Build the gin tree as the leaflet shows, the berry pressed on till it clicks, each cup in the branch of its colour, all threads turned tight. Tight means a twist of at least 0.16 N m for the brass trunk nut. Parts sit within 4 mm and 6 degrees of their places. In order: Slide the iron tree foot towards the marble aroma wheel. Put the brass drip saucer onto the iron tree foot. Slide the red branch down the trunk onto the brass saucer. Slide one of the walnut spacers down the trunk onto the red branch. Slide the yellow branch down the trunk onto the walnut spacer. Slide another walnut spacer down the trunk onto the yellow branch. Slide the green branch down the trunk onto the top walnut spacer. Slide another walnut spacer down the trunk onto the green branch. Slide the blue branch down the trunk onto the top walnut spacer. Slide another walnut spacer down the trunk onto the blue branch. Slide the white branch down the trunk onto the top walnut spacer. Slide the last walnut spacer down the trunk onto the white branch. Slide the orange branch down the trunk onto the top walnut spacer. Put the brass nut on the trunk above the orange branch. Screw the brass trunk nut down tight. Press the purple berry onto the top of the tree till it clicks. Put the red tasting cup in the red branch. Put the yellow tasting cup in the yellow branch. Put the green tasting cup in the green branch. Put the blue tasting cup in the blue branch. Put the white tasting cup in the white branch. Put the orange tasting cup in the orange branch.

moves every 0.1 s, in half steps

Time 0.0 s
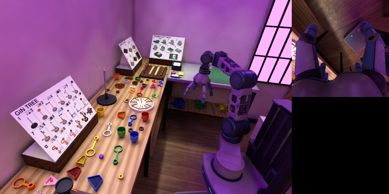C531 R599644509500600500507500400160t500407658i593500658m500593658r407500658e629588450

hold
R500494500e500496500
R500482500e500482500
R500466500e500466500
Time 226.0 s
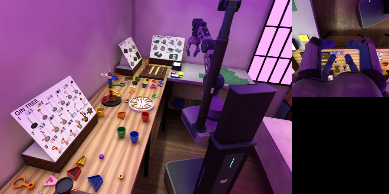C531 R613610631500600500413500450050t500466658i534500657m500534657r465500658e621576568

B483501455
R497500501 B486501461
B489501467
B491501474
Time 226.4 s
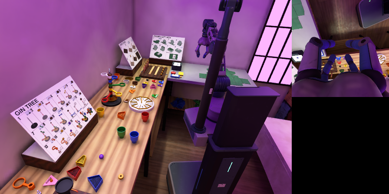C531 R632610626500600500408500461050t500466658i534500657m500534657r465500658e634576561

B494501481
R498500499 B497501489
R496500500 B497501496
B492501501
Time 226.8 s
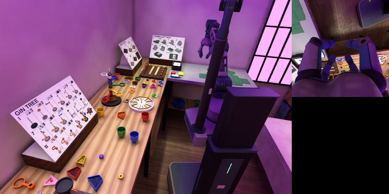C531 R636611624500600500407500463050t500466658i534500657m500534657r465500658e637576559

B483501505
B472501510
B462500516
R499498497 B454500521
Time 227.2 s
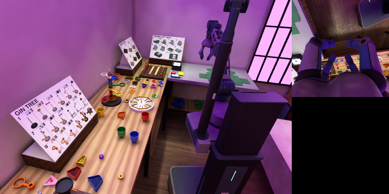C531 R634610610500600500408500462050t500466658i534500657m500534657r465500658e636576547

B448499522
B442499523
B437498523
B434498523
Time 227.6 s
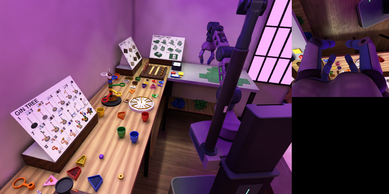C531 R626610583500600500410500456050t500466658i534500657m500534657r465500658e632576522

R498500499 B434498523
B435498521
B437498520
B442498518
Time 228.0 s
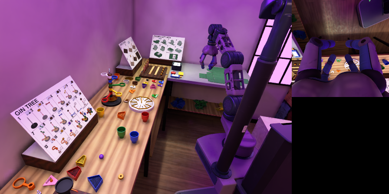C531 R620610555500600500413500451050t500466658i534500657m500534657r465500658e630576493

R502500501 B448498516
B455498512
B463498509
R502500501 B473499505
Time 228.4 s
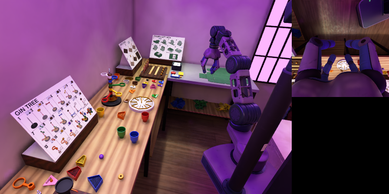C531 R617610537500600500415500448050t500466658i534500657m500534657r465500658e629576473

B483499502
hold
B499499505
B501499514
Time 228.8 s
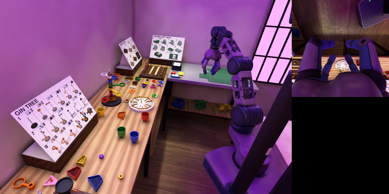C531 R616611533500600500416500446050t500466658i534500657m500534657r465500658e629576469

B501499527
R496498498 B500499538
R496500500 B500499547
B500499555
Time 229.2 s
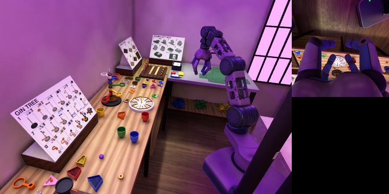C531 R596610529500600500423500436050t500466658i534500657m500534657r465500658e619576467

B500499562
R498500499 B500499567
B500499572
B501499575
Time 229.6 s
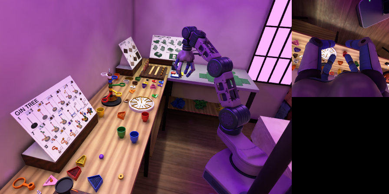C531 R564610516500600500438500421050t500466658i534500657m500534657r465500658e600576462

B501499577
R500500500 B500499578
B500499577
B500499574
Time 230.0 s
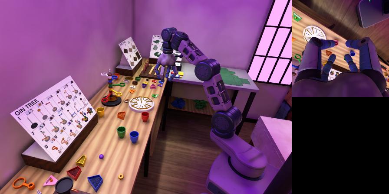C531 R536610498500600500456500410050t500466658i534500657m500534657r465500658e580576450

B500499569
B501499563
B501498556
R501500503 B501498549
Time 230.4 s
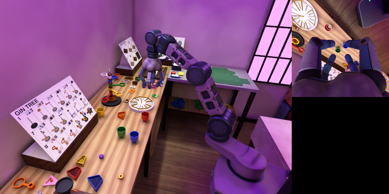C531 R511611473500600500476500403050t500466658i534500657m500534657r465500658e566576437

B501498539
B500498529
R501500503 B500498519
B501498508
